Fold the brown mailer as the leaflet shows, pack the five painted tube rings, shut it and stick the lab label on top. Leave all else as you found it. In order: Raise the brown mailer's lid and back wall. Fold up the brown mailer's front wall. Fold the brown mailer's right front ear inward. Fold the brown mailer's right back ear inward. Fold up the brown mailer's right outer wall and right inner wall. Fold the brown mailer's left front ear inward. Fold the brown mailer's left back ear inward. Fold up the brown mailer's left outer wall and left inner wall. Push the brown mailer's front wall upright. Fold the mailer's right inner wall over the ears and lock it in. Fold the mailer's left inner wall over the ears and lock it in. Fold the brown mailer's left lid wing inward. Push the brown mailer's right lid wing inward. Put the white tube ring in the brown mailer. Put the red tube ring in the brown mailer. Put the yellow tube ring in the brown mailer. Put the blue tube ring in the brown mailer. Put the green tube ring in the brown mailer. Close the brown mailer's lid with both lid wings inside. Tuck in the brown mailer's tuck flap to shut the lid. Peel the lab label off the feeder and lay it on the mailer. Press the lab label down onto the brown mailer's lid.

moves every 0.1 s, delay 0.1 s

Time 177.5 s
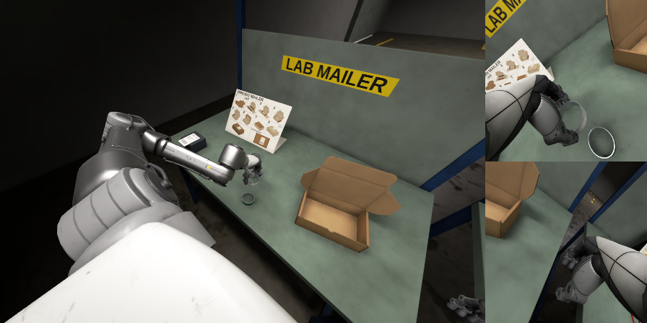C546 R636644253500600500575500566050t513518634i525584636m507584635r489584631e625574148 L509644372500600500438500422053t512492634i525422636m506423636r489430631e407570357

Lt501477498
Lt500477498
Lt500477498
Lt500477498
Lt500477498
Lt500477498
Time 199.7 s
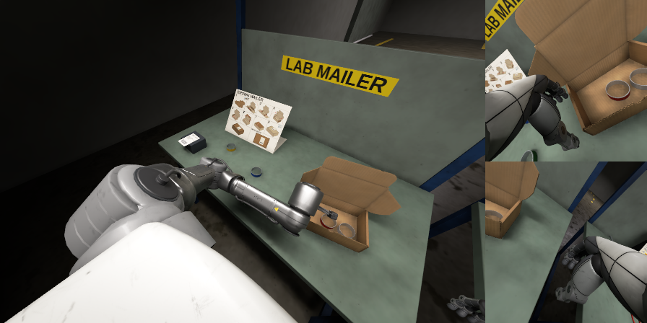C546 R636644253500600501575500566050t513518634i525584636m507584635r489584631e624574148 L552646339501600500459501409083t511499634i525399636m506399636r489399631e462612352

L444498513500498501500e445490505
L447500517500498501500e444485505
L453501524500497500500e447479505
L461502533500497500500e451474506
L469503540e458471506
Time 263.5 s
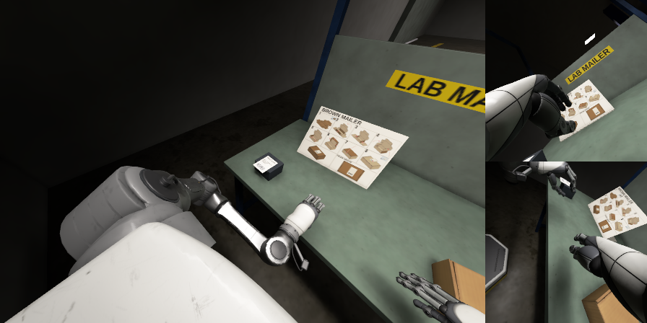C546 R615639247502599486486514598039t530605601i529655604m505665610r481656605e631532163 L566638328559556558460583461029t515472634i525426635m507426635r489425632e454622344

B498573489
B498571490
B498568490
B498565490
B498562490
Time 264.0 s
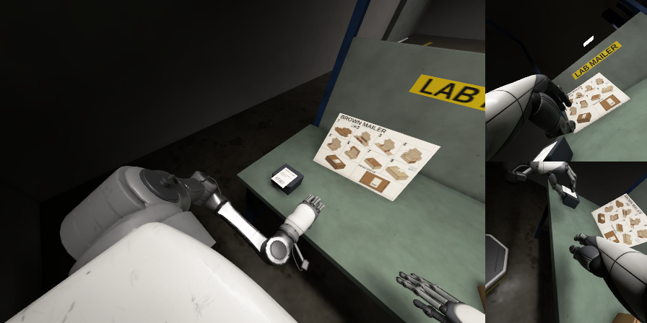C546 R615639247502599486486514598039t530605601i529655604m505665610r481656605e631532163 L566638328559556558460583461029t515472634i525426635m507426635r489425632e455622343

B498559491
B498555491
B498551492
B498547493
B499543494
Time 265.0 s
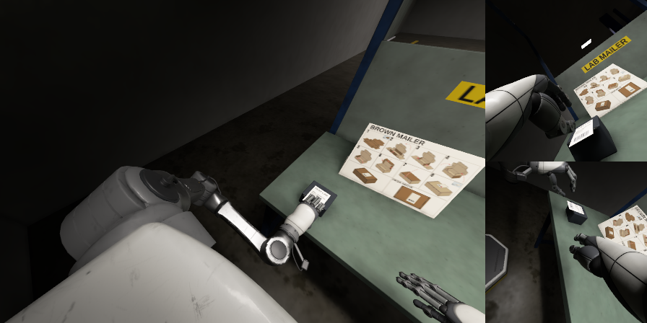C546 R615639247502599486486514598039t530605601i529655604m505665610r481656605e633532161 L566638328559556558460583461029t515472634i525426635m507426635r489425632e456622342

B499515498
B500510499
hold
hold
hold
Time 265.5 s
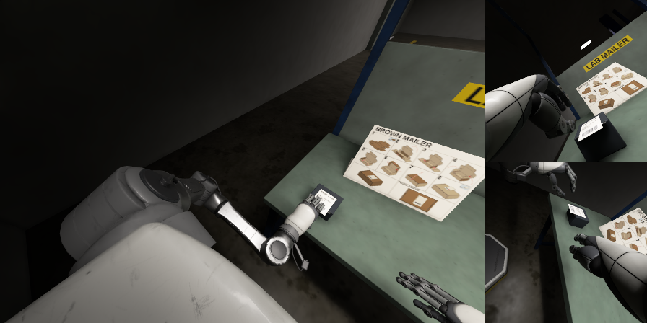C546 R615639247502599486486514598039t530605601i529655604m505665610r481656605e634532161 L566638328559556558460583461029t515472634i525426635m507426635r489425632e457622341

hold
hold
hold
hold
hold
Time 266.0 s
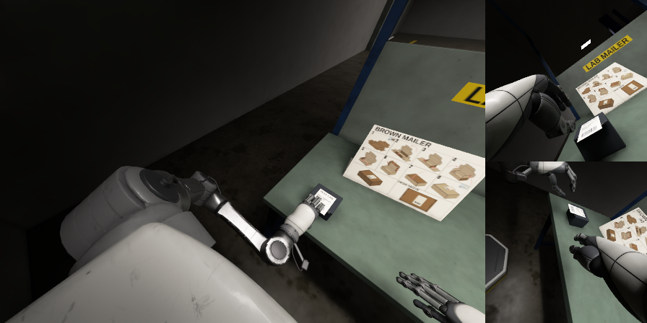C546 R615639247502599486486514598039t530605601i529655604m505665610r481656605e634532161 L566638328559556558460583461029t515472634i525426635m507426635r489425632e456622341

hold
L498512504
L497525509
L497534514500501500500e496499501
L500535517e500498502
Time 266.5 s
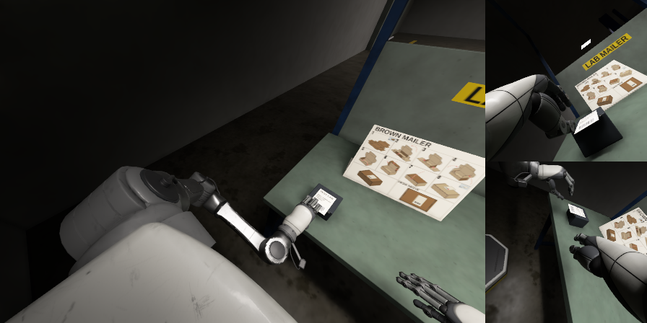C546 R615639247502599486486514598039t530605601i529655604m505665610r481656605e633532162 L565647331559556558460583461029t515472634i525426635m507426635r489425632e455623341

L507528519500501500500e506498503
L513517519e511498503
L515507516
L514502514
L512500512
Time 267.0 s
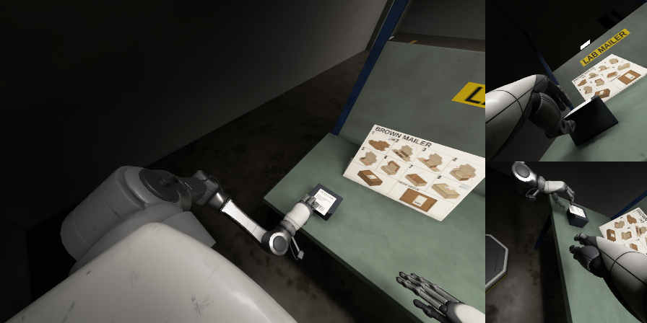C546 R615639247502599486486514598039t530605601i529655604m505665610r481656605e633532161 L572656340560556557459583461029t515472634i525426635m507426635r489425632e459622342

L509499511
L505499507
hold
hold
hold
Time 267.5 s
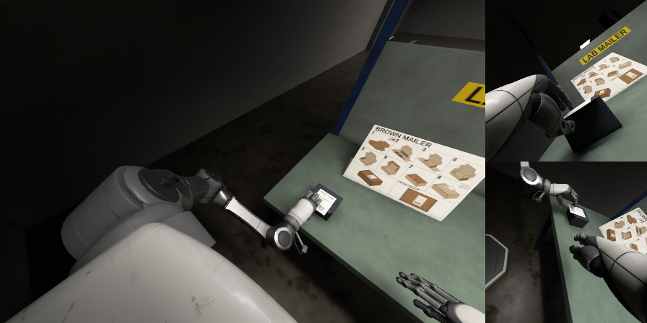C546 R615639247502599486486514598039t530605601i529655604m505665610r481656605e633532161 L575656343560556557459583461029t515472634i525426635m507426635r489425632e461621343

Lt501497500i500503500m500504500r500504500
Lt501495500i500505500m500505500r500506500
Li500505500m500505500r500506500
Lt501496500i500505500m500505500r500506500
Lt500497500i500505500m500505500r500506500
Lt500497500i500505500m500505500r500506500
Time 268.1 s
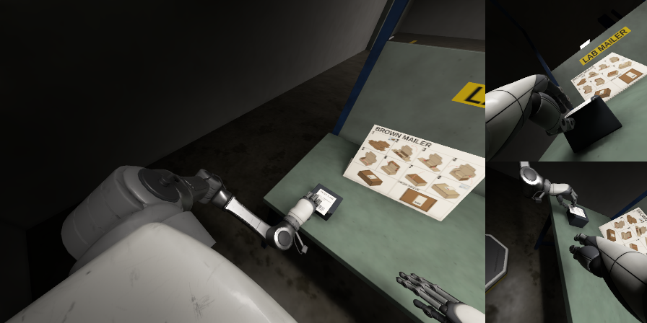C546 R615639247502599486486514598039t530605601i529655604m505665610r481656605e633532161 L575656343560556557459583461015t516466634i525434636m507434636r489434632e461621343

Lt500497500i500505500m500505500r500506499
Lt501497500i500505500m500506500r500506499
Lt501496501i500506500m500506500r500506500
Li500506500m500506500
Lt501495500i500505500m500501500r500503500
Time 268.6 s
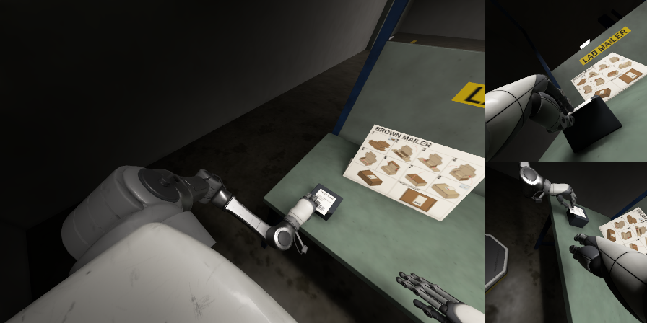C546 R615639247502599486486514598039t530605601i529655604m505665610r481656605e633532161 L575655343560556557459583461005t516463635i525441636m507441637r489443632e461621343

Li499501499
Lt501493498i499504498m499504498r500504500
Lr500504500
Lt500495498
Lt500496499
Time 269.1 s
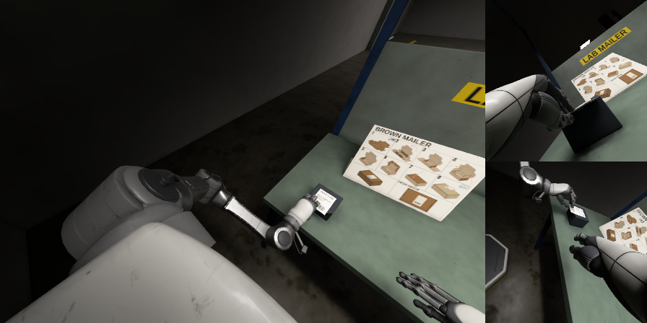C546 R615639247502599486486514598039t530605601i529655604m505665610r481656605e634532162 L575655343560556557459583462002t517460634i526442636m506441636r489448631e461621343

Lt500496499
L499501500t500496499
Lt500496499i499504499
L499497500t500496499
L500491501
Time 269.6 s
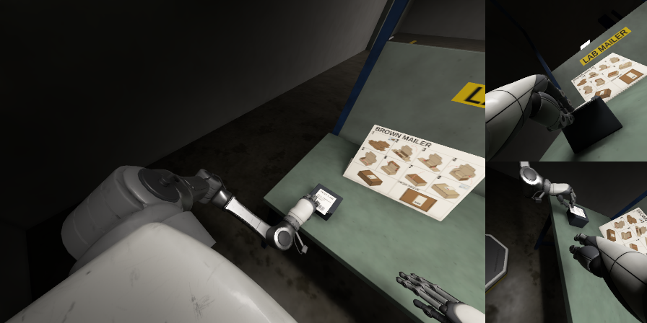C546 R615639247502599486486514598039t530605601i529655604m505665610r481656605e634532161 L575655343560556557460583462001t517460634i525443636m506442636r489449631e461621343

L501484501t499496499e502494507
L501479502t499497499i499503499
L501476502t499497499
L501474502t499497499
L500471501t498497499e501491508
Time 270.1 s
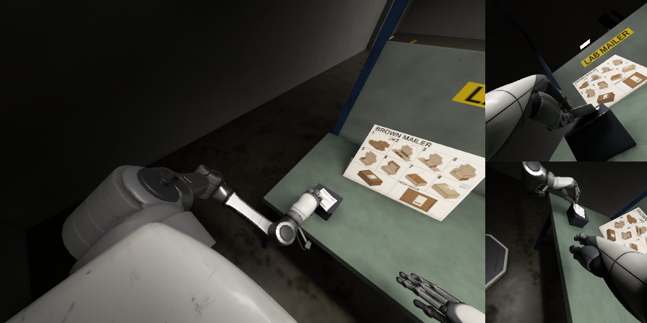C546 R615639247502599486486514598039t530605601i529655604m505665610r481656605e633532161 L576645344560556557459583461000t517458634i525445635m506444635r489449631e461618346

L499468500t498497499e501490509
L500467497t498497499e504492507
L504468493t498497499e509496504
L513473486500498499500t498497499e521503497
L524483477500497500500t498497499e535510486
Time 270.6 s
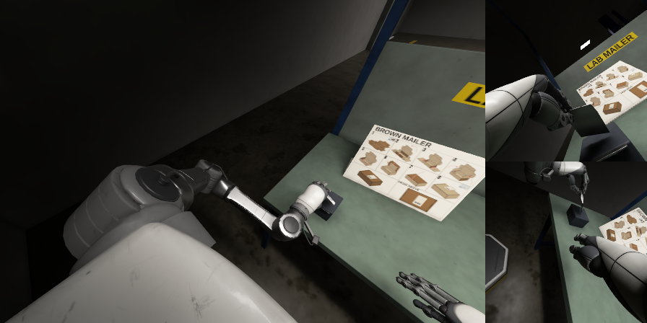C546 R615639247502599486486514598039t530605601i529655604m505665610r481656605e634532161 L579629342559556558460583461000t517458634i525445635m506444635r489449631e465615349

L530490473500497500500t498497499e541513480
L528494476500497500500t498497499e537511480
L519496483t498497499e527507486
L507498492t498497499
L499499498t498497499
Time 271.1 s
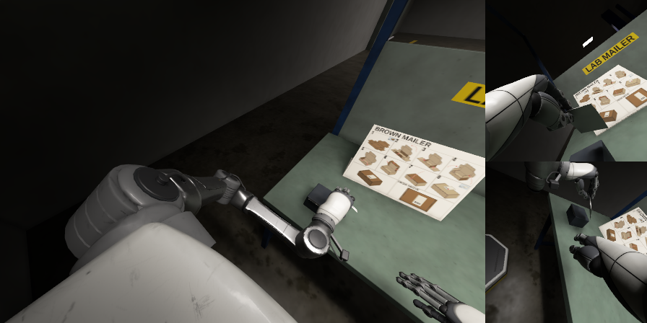C546 R615639247502599486486514598039t530605601i529655604m505665610r481656605e633532162 L590626332557556560461583459000t517458634i525445635m506444635r489449631e479620341

Lt498497499
Lt498497499
Lt498497499
Lt498497499
Lt498497499 B500498500
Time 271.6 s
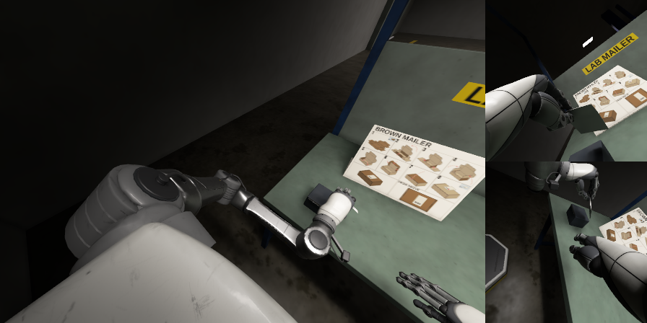C546 R615639247502599486486514598039t530605601i529655604m505665610r481656605e633532161 L590626332557556560461583459000t517458634i525445635m506444635r489449631e479620341

Lt498497499 B500494501
Lt498497499 B500490502
Lt498497499 B501486502
Lt498497499 B501481502
Lt498497499 B501477503
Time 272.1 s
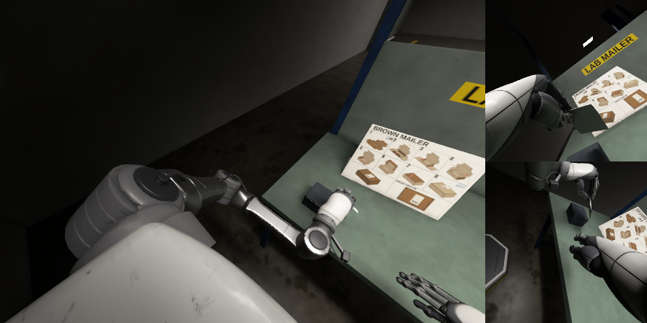C546 R615638247502599486486514598039t530605601i529655604m505665610r481656605e634532161 L590626332557556560461583459000t517458634i525445635m506444635r489449631e480620341

Lt498497499 B500473504
L499499499t498497499 B501469504
Lt498497499 B501465505
Lt498497499 B501462506
Lt498497499 B501458506
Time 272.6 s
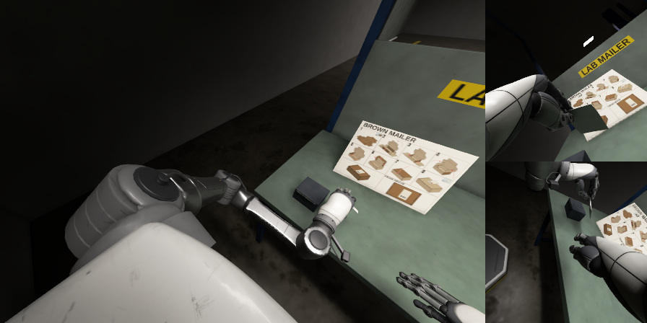C546 R615639247502599486486514598039t530605601i529655604m505665610r481656605e634532161 L590626332557556560461583459000t517458634i525445635m506444635r489449631e480620341

Lt498497499 B502454506
Lt498497499 B502451507
Lt498497499 B502448507
Lt498497499 B501445507
Lt498497499 B502442508
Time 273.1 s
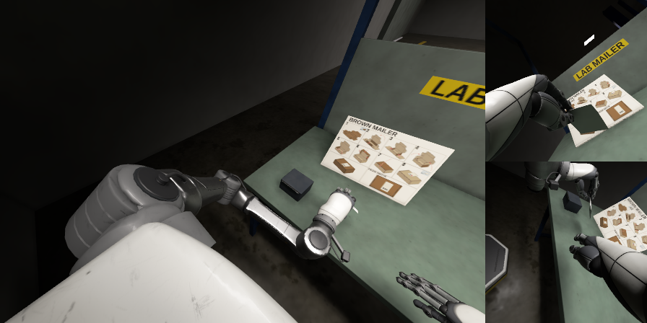C546 R615639247502599486486514598039t530605601i529655604m505665610r481656605e633532161 L590626332557556560461583459000t517458634i525445635m506444635r489449631e480620341

Lt498497499 B502439509
Lt498497499 B502437509
Lt498497499 B502436509
Lt498497499 B502434509
Lt498497499 B502431509
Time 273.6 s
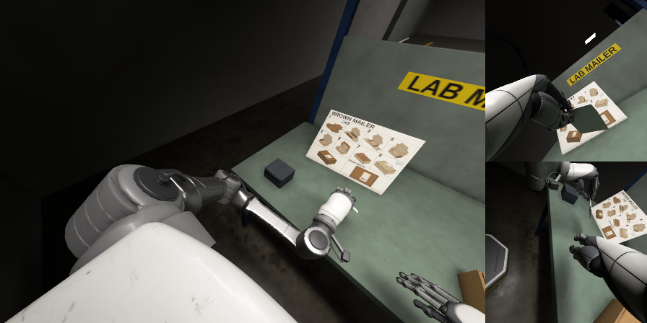C546 R615639247502599486486514598039t530605601i529655604m505665610r481656605e633532161 L590626332557556560461583459000t517458634i525445635m506444635r489449631e480620341

Lt498497499 B502430510
Lt498497499 B503429510
Lt498497499 B503429510
Lt498497499 B503428510
Lt498497499 B502428510
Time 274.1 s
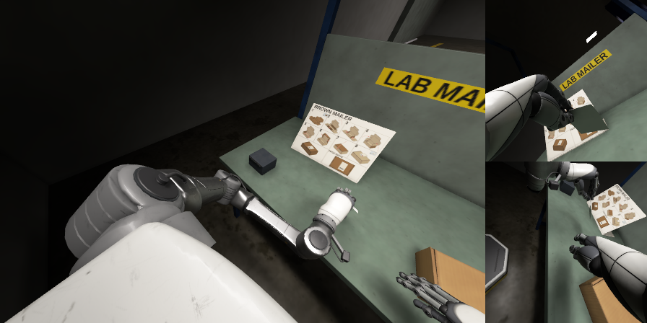C546 R615639247502599486486514598039t530605601i529655604m505665610r481656605e633532161 L590626332557556560461583459000t517458634i525445635m506444635r489449631e479620341

Lt498497499 B502427510
Lt498497499 B503427510
Lt498497499 B503428510
Lt498497499 B502429510
Lt498497499 B502430510
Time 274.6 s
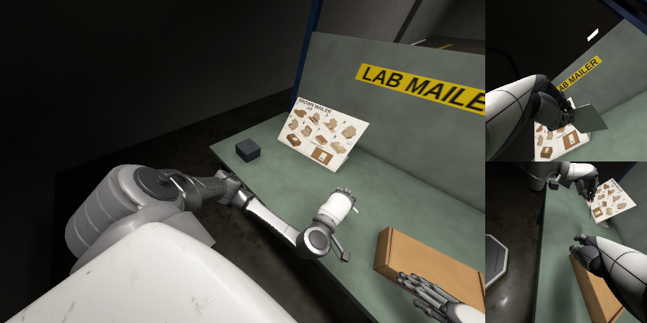C546 R615639247502599486486514598039t530605601i529655604m505665610r481656605e633532162 L590626332557556560461583459000t517458634i525445635m506444635r489449631e479620341

Lt498497499 B503431510
Lt498497499 B503433509
Lt498497499 B502434509
Lt498497499 B502436509
Lt498497499 B502438509
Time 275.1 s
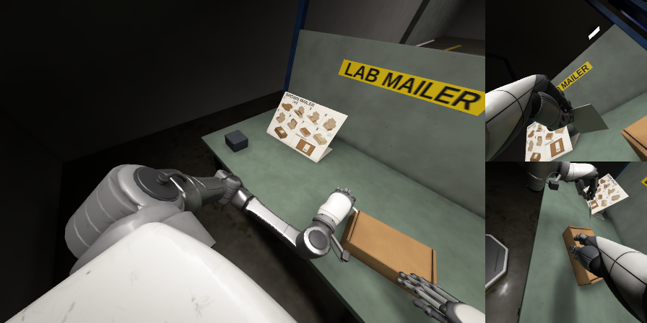C546 R615639247502599486486514598039t530605601i529655604m505665610r481656605e630532163 L590626332557556560461583459000t517458634i525445635m506444635r489449631e477620344

Lt498497499 B502441508
Lt498497499 B502443508
Lt498497499 B502446507
Lt498497499 B501449507
Lt498497499 B501452507
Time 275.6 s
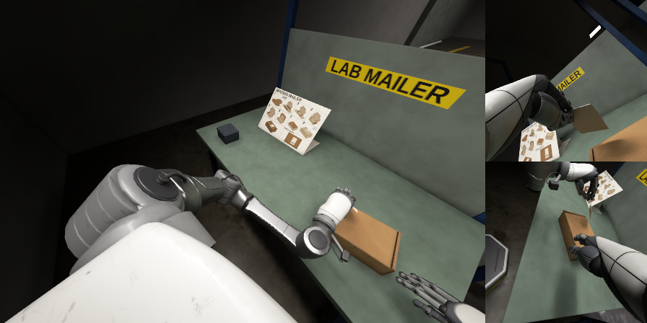C546 R615639248502599486486514598039t530605601i529655604m505665610r481656605e633532162 L590626332557556560461583459000t517458634i525445635m506444635r489449631e479620341

Lt498497499 B501456506
Lt498497499 B501459505
Lt498497499 B501463505
Lt498497499 B501466505
Lt498497499 B501470504
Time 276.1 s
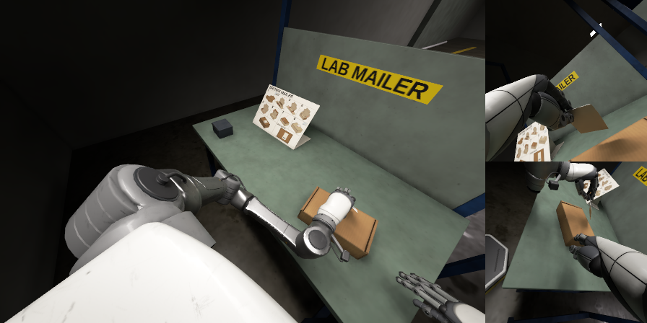C546 R615639248502599486486514598039t530605601i529655604m505665610r481656605e633532162 L590626332557556560461583459000t517458634i525445635m506444635r489449631e479620342

Lt498497499 B501475504
Lt498497499 B501479503
Lt498497499 B501483502
Lt498497499 B500487502
Lt498497499 B500492501
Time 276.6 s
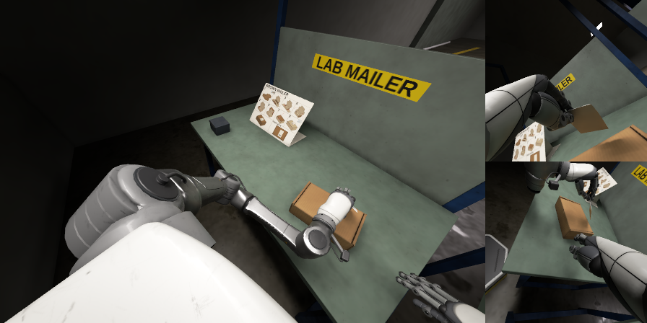C546 R614639248502599486486514598039t530605601i529655604m505665610r481656605e633532162 L590626332557556560461583459000t517458634i525445635m506444635r489449631e479620342

Lt498497499 B500496501
Lt498497499
Lt498497499
Lt498497499
Lt498497499
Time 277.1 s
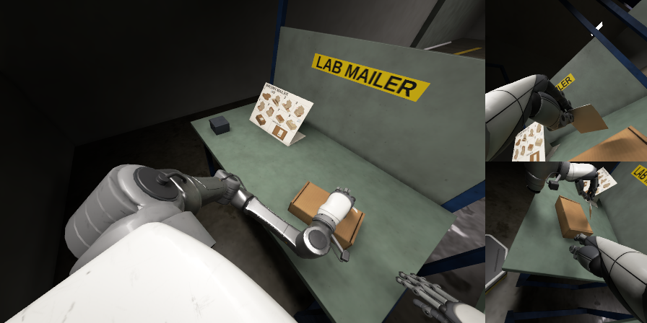C546 R615639247502599486486514598039t530605601i529655604m505665610r481656605e633532161 L590626332557556560461583459000t517458634i525445635m506444635r489449631e479620341

Lt498497499
Lt498497499
Lt498497499
Lt498497499
Lt498497499
Lt498497499
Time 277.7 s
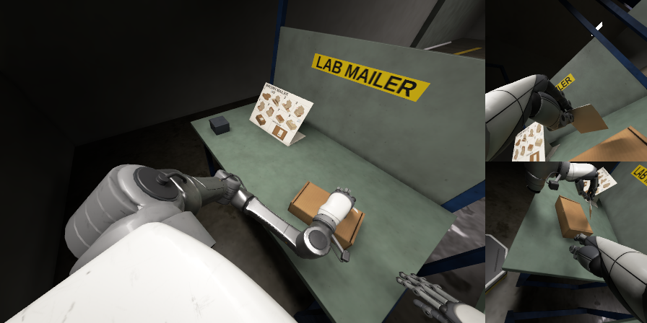C546 R615639247502599486486514598039t530605601i529655604m505665610r481656605e633532161 L590626332557556560461583459000t517458634i525445635m506444635r489449631e479620341

Lt498497499
Re499508496 Lt498497499
Re498513492 Lt498497499
Re498513490 Lt498497499
Re498513492 Lt498497499
Re497516491 Lt498497499
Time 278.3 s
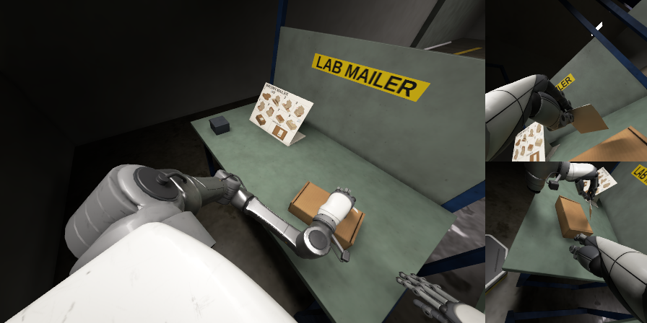C546 R615639247502599486485514598039t530605601i529655604m505665610r481656605e632536158 L590626332557556560461583459000t517458634i525445635m506444635r489449631e479620341

Re497516491 Lt498497499
Re496518491 Lt498497499
Re496518492 Lt498497499
Re496518492 Lt498497499
Re496518492 Lt498497499
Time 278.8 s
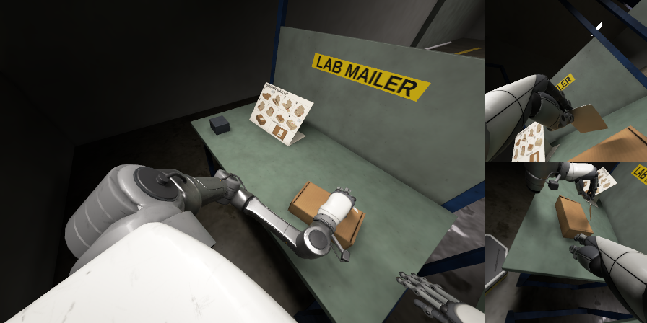C546 R615638247502599486486514598039t530605601i529655604m505665610r481656605e630545152 L590626332557556560461583459000t517458634i525445635m506444635r489449631e479620341

Re497517494 Lt498497499
Lt498497499
Lt498497499
Lt498497499
Lt498497499
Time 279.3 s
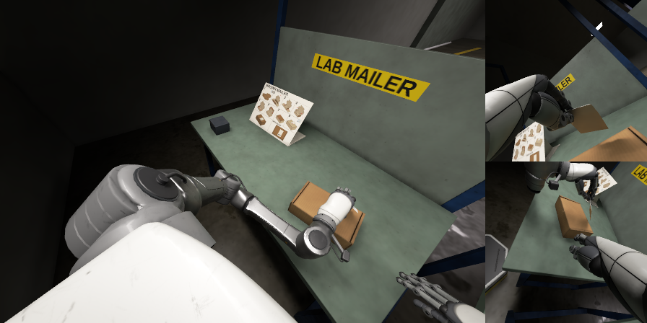C546 R615639247502599486486514598039t530605601i529655604m505665610r481656605e629549150 L590626332557556560461583459000t517458634i525445635m506444635r489449631e479620341

Lt498497499
R501500508500498500500 L497504504t498497499
R504502522501494500500 L494513511t498497499
R507503536501490500500 L491521516500499500500t498497499
R509504546501488500500 L489524516t498497499e488500502
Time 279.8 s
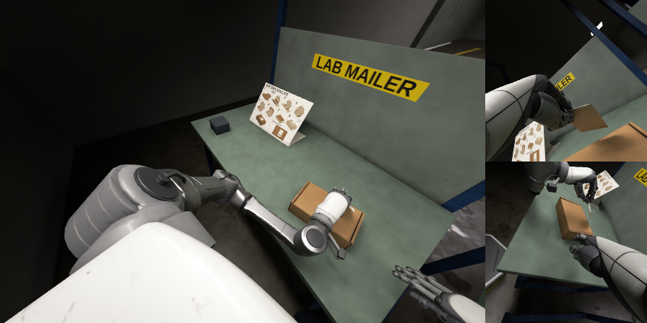C546 R617640256503599487478513597039t530605601i529655604m505665610r481656605e632554157 L588631336557556560461583459000t517458634i525445635m506444635r489449631e476620342

R510504551501487500500 L488522508t498497499e490501500
R510505552501487500500 L488519497t498497499e492505496
R509505551502487500500 L488517490t498497499e494507493
R506506551502487500500 L490517489499500501500t498497499e495507493
R501509550501488500500 L491517491498500502500t498497499e496506493
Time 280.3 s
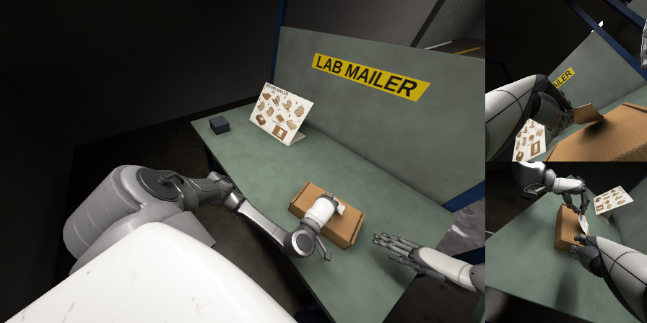C546 R622643282504599490455511589039t530605601i529655604m505665610r481656605e640562183 L583642335556557560461582459000t517458634i525445635m506444635r489449631e471623340

R494512549500488499500 L493516494498500502500t498497499e497505494
R490514543500489499500 L494515495498500502500t498497499e498504495
R488513535500491499500 L495515496t498497499
R491509522500494499500 L496511497t498497499
R495503509 L497504498t498497499
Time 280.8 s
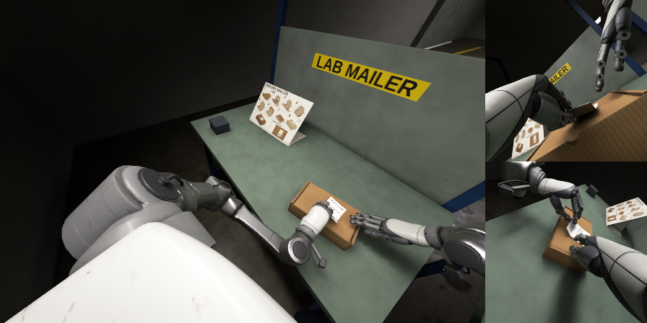C546 R619650301506599490441512580039t530605601i529655604m505665610r481656605e640569203 L581650332554560559459580456000t517458634i525445635m506444635r489449631e470625337

R498500501501500499500 Lt498497499
L499499499t498497499
Lt498497499
Lt498497499
Lt498497499
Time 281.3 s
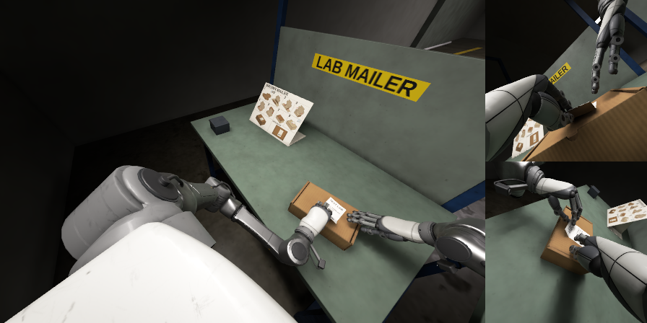C546 R619650303507599490440512579039t530605601i529655604m505665610r481656605e639570206 L581650332554560559459580456000t517458634i525445635m506444635r489449631e470625337

R498499501 L499499500499499500500t498497499
R494500504 L500499499500496500500t498497499
R489501509 L501499498500493500500t498497499
R486502512 L502499498500492500500t498497499
R485502513 L501499498500492500500t498497499
